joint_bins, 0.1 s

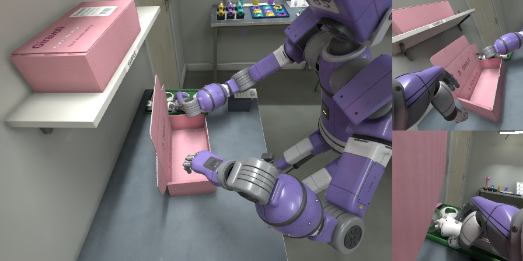R joints 67 20 -46 72 -22 -102 127, 618 -308 841, 46 -35 -82, -13 -94 33, 42, tips 17 16 124, 20 74 125, 4 72 125, -13 71 122. L joints 54 39 3 111 74 -88 -16, 505 226 1024, 13 -24 -96, -70 66 -26, 60, tips 14 -9 124, 21 -84 125, 4 -84 125, -13 -85 122. Torso joints 427. Base. Camera 523 555 1552, 0 -69 -73, -100 7 -6

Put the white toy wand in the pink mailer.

131 132 125 135 133 122 127 59 128 128 128 128 128 128 128 128 128 128 128 128 128 128 129 128 128 128 128 159 128 128 128 128 128 128 128 128 128 128 128 128 128 128 128 128
